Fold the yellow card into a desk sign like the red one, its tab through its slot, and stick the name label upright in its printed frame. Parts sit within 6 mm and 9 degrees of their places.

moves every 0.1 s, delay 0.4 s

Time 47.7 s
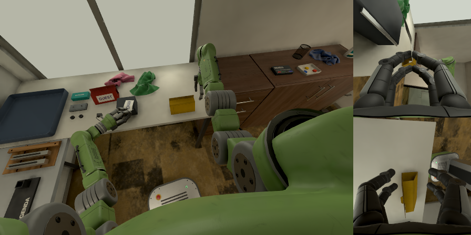C559 R540658391503599483520483403070t518457647i518543646m482543647r482457646e541597324 L431658355562522575523403510000t518505646i518494647m482496646r482506646e437627246 E482558

L534503492502512513500
L534502495502511513500
L533502498502511513500
L532503501501512513500
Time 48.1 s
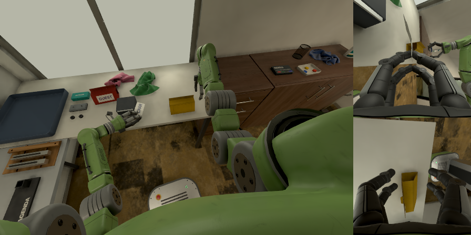C559 R540658392503599483520483403070t518457647i518543646m482543647r482457646e541597324 L446659349569533565542409502000t518505646i518494647m482496646r482506646e442627243 E482558

L531504503501512513500
L531504505502511512500
L532504505502511512500
L532504505501511513500
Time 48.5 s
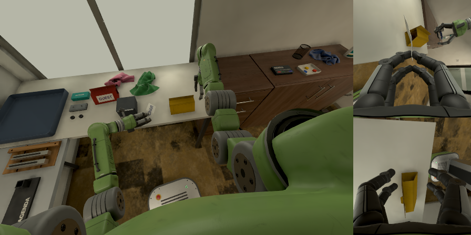C559 R540658392503599483520483403070t518457647i518543646m482543647r482457646e541597325 L460661347571546554558419492000t518505646i518494647m482496646r482506646e445626242 E482558

L532504505501511513500
L531505505502511513500
L531507505502511513500
L531507506502511513500
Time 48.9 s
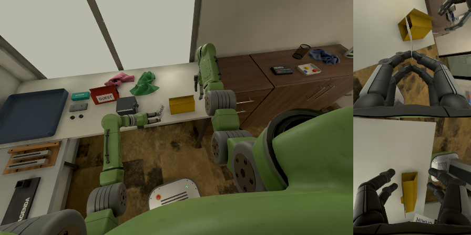C559 R540658392503599483520483403070t518457647i518543646m482543647r482457646e541597324 L474663349569558543570432479000t518505646i518494647m482496646r482506646e446625246 E482558

L532507505501511512500
L532507505501511513500
L532508505502511513500
L529507505502510512500
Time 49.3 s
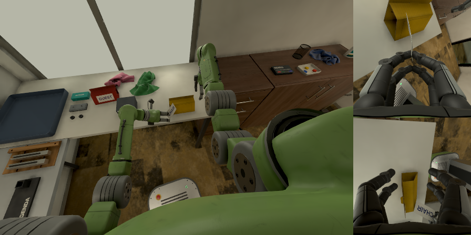C559 R540658391503599484520483403070t518457647i518543646m482543647r482457646e541597324 L488666352563570533578447465000t518505646i518494647m482496646r482506646e450623253 E482558

L518504502501507507500
L506500500
hold
hold
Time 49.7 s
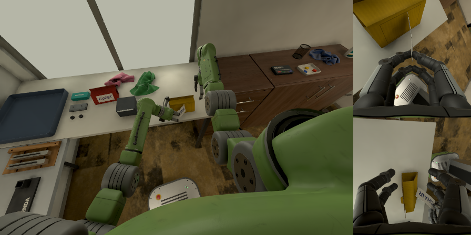C559 R540658391503599484520483403070t518457647i518543646m482543647r482457646e541597324 L501670354553581525579463451000t518505646i518494647m482496646r482506646e456621262 E482558

hold
hold
R492500498 L501501502
R484500497 L501502506
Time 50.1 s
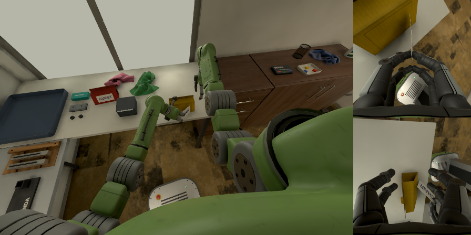C559 R539658391503599483520483403070t518457647i518543646m482543647r482457646e541597324 L506672355549584522578469446000t518505646i518494647m482496646r482506646e458619265 E482558

R481501497 L500502508
R481501497 L498503509
R481500497500501500500 L494505511
R481500496 L491505512
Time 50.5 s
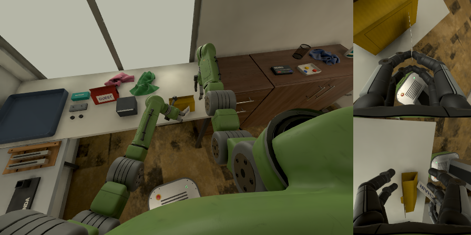C559 R538658391503599484520483403070t518457647i518543646m482543647r482457646e540597324 L506672356549584522578468446000t518505646i518494647m482496646r482506646e458619266 E482558

R481500496 L490505511
R481501496 L491505509501499500500
R481501497 L492504507
R481500497 L493503506
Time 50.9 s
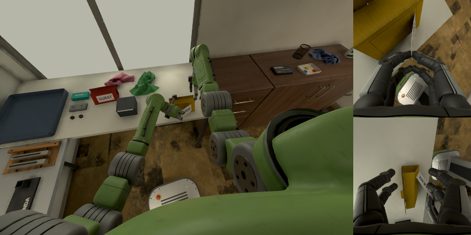C559 R530659391503599483519483403070t518457647i518543646m482543647r482457646e537598324 L506674360549584522578468446000t518505646i518494647m482496646r482506646e459618270 E482558

R481500496 L494502505
R482501496 L495502505
R489500497 L496501504
L497501503
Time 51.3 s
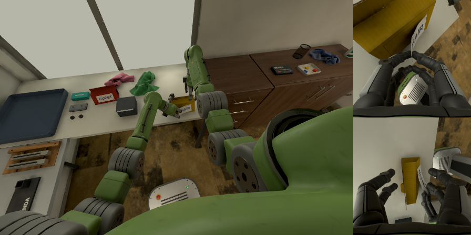C559 R522659390503599483519483403070t518457647i518543646m482543647r482457646e533599323 L502676365549584523578468447000t518505646i518494647m482496646r482506646e458617274 E482558

hold
L500500500
hold
hold
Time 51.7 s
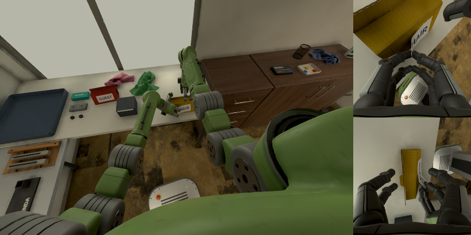C559 R516660389503599483519483403070t518457647i518543646m482543647r482457646e530599323 L500678367549584523579468447000t518505646i518494647m482496646r482506646e458617276 E482558

hold
hold
L499499498
hold
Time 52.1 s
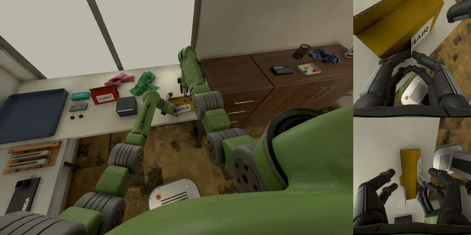C559 R516660389503599483519483403070t518457647i518543646m482543647r482457646e530599323 L500678368549584523579469447000t518505646i518494647m482496646r482506646e458617277 E482558

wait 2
R498508500
R498517502
R498521502500500499500
R499522500
R499522497500500500500
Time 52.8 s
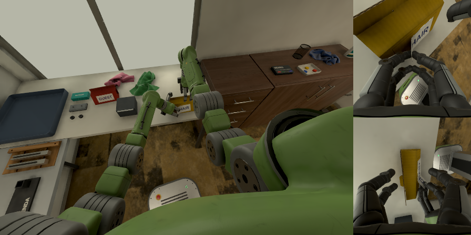C559 R516660389503599483519483403070t518457647i518543646m482543647r482457646e530599323 L500678368549584523579469447000t518505646i518494647m482496646r482506646e458617277 E482558

R500521494
R501519493
R501517491t500503500i500497500m500497500r500503500 Lt500488494i500521488
R501511493t500508500i500491500m500492500r500508500
